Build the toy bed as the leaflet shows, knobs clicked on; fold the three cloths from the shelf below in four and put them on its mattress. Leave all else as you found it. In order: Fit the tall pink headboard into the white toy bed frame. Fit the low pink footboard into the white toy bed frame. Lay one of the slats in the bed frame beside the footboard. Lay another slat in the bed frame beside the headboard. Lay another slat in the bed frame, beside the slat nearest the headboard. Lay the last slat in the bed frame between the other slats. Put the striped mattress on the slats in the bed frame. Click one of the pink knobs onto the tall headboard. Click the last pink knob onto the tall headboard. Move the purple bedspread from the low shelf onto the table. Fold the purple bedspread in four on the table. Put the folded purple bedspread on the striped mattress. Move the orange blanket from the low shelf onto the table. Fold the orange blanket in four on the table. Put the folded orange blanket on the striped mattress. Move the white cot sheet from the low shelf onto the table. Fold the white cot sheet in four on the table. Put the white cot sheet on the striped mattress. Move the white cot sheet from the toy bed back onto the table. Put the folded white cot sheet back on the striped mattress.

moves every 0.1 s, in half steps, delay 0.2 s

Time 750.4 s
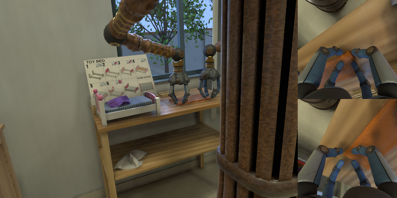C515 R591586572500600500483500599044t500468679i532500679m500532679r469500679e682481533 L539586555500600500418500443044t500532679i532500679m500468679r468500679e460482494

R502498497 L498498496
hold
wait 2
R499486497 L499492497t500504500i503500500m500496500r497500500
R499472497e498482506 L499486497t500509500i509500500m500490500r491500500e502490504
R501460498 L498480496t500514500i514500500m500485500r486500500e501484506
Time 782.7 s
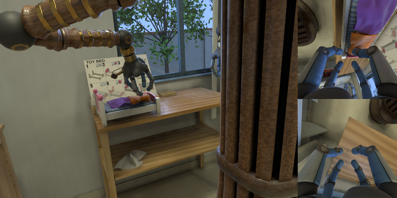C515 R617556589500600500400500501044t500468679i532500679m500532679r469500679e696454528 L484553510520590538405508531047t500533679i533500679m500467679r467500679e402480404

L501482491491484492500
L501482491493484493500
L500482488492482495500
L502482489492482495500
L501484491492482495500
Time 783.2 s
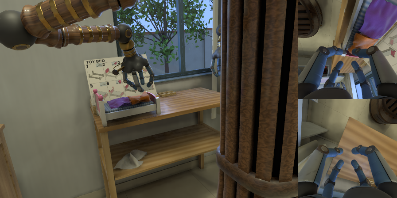C515 R617556589500600500400500501044t500468679i532500679m500532679r469500679e696454528 L484548507520592534402516514047t500533679i533500679m500467679r467500679e402480405

L500482493493482493500
L499482490493484493500
L499486490492486495500
L500488493493488496500
L500490496495490497500
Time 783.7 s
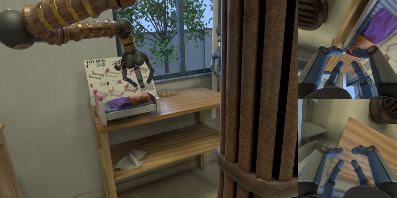C515 R617556589500600500400500501044t500468679i532500679m500532679r469500679e696454527 L484543505519593531402521497047t500533679i533500679m500467679r467500679e402479405

L500492496497492498500
hold
hold
hold
L501504491499504502500t500505500i505500500m500495500r495500500e498490506
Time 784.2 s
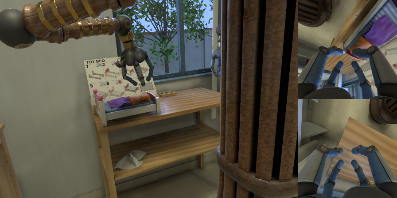C515 R617556589500600500400500501044t500468679i532500679m500532679r469500679e696454527 L484541504519594528404524486047t500533679i533500679m500467679r467500679e401479406

L504510486497508505500
L506516480496512510500
L506522475495516511500
L509528468493520515500
L511534464491524518500
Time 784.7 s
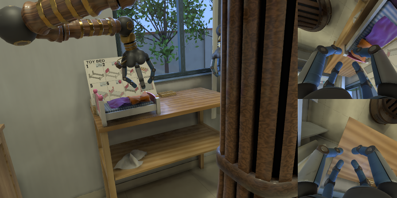C515 R617556589500600500400500501044t500468679i532500679m500532679r469500679e696454527 L485544501517596524402519493056t500538679i538500679m500462679r463500679e401477408

L512536463492526521500
L510536462490524520500
L510536462490524520500
L510540462491524518500
L511552464491522513500
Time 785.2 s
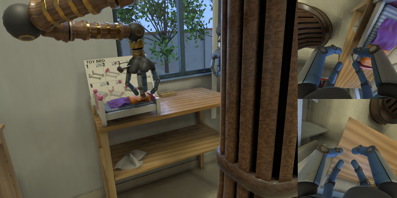C515 R617556589500600500400500501044t500468679i532500679m500532679r469500679e696454527 L487554491504599514401502514056t500538679i538500679m500462679r462500679e402473417

L509564468493518507500
L505576470493516503500
L504584472493516500500
L506588473494516498500
L505588474496514500500
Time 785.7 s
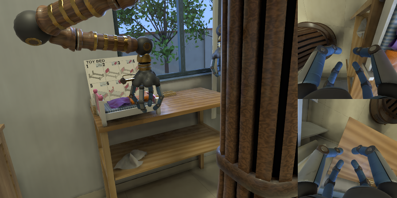C515 R617556589500600500400500501044t500468679i532500679m500532679r469500679e696454527 L489572482498600507406495533056t500538679i538500679m500462679r462500679e404477425

L503588481500510500500
L500588488504506500500
L499588494508502503500
L498590499510500504500
L496590502511500505500
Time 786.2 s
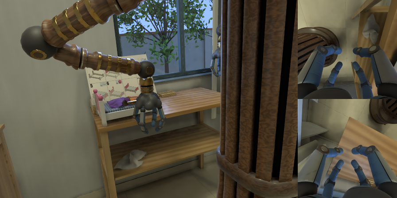C515 R617556589500600500400500501044t500468679i532500679m500532679r469500679e696454527 L490597478498600506410496543056t500538679i538500679m500462679r462500679e407489424

L495588508512500503500
L493584519518500505500
L488580526522498507500
L488566530522498507500
L489552529519500507500
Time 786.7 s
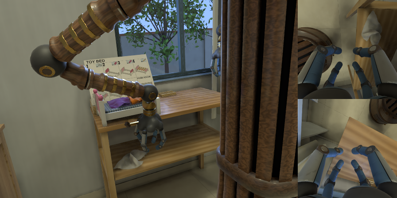C515 R617556589500600500400500501044t500468679i532500679m500532679r469500679e696454527 L488622482494598518410486542056t500538679i538500679m500462679r462500679e413504421

L491538525517500506500
L494526517514500504500
L495512508
hold
hold
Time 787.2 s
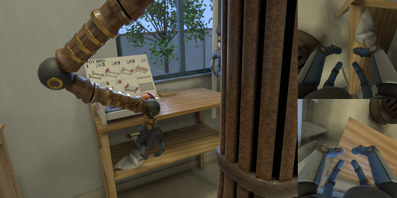C515 R617556589500600500400500501044t500468679i532500679m500532679r469500679e696454527 L486633488489594531411476539056t500538679i538500679m500462679r462500679e418515418

hold
L497504505502500501500
L494510513503500502500
L490514520506500502500
L487518527508500503500
L483524534510500504500e517522496
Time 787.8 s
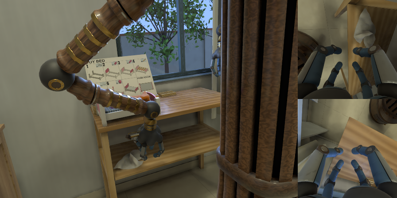C515 R617556589500600500400500501044t500468679i532500679m500532679r469500679e696454528 L485635491488593533411475539056t500538679i538500679m500462679r462500679e419516418

L484530540512500503500e519528496
L481532540514500504500
L480530542514500504500
L480528542512498503500
L479528544510498504500
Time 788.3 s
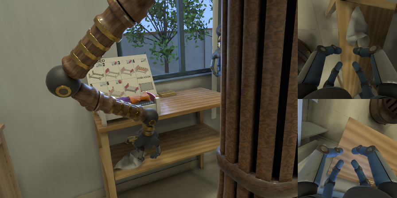C515 R617556589500600500400500501044t500468679i532500679m500532679r469500679e696454527 L480642501485590541412469536056t500538679i538500679m500462679r462500679e423521418

L480528546508498503500
L478526545508496503500
L478524545508496503500
L478524543506496502500
L481520538504496500500
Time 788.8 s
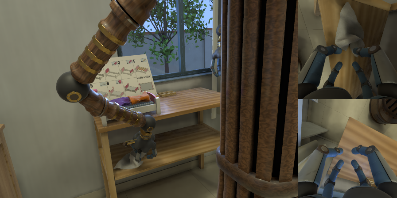C515 R617556590500600500400500501044t500468679i532500679m500532679r469500679e696454527 L474651515481585549412463531056t500538679i538500679m500462679r462500679e429527421

L483516530503498502500
L486512522503498502500
L490508515
L496502507
L499498502503500499500
